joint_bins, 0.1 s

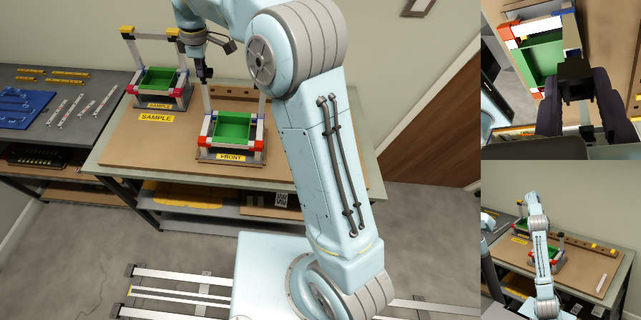R joints -35 35 4 67 -30 93 -79, 531 357 284, 0 0 -100, 100 0 0, 26. Torso joints 535. Base. Camera 10 192 659, 54 6 -84, 10 -99 0

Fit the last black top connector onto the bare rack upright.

128 128 128 129 129 126 129 64 128 128 128 128
